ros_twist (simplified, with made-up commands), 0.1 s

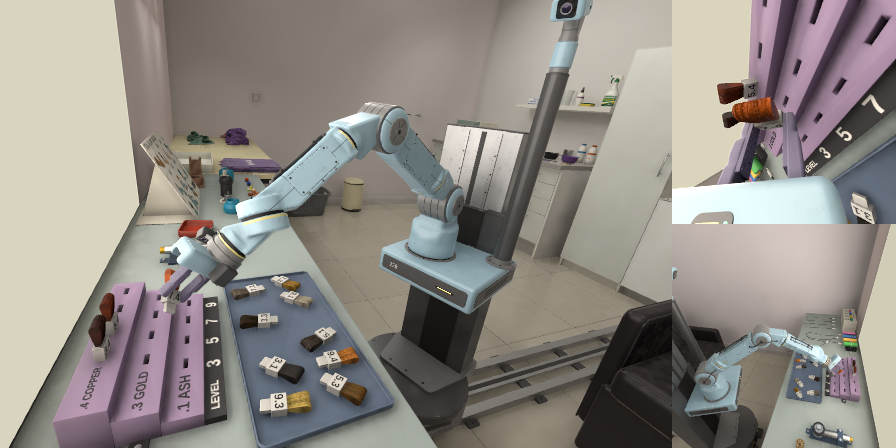R 827 -42 881, 70 -19 -68, -71 -21 -67, 28. Base. Camera 983 475 1215, -66 -66 -35, -73 68 9

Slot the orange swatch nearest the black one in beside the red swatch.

twist: {linear: {x: 0.120, y: -0.128, z: 0.036}, angular: {x: -1.55, y: 0.27, z: 1.14}}
gripper: {position: 0.020}
cmd_vel: {linear: {x: 0.000, y: 0.000}, angular: {z: 0.00}}
